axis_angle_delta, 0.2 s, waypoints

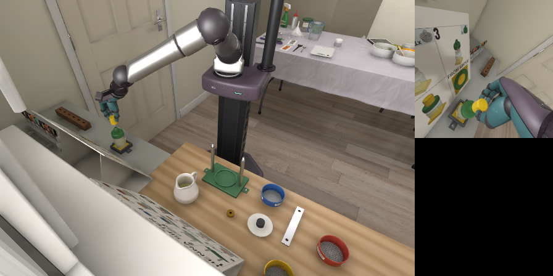R 479 -354 179, 1 0 -100, -9 -100 0, 22, tips 15 27 124, 22 64 126, 4 62 125, -13 57 121, -27 59 109. Base. Camera 1053 343 771, -69 -31 -66, -41 91 0

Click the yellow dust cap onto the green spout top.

position: -0.1 -0.8 -1.4; rotation: 0.00 0.68 -0.74 1.0; gripper: 0.7; thumb: 0.1 1.1 -0.2; index: -0.1 -0.8 -0.2; middle: 0.0 -0.4 -0.1; ring: 0.0 0.0 0.0; little: 0.0 0.0 0.0
base: 0.0 0.0 0.0
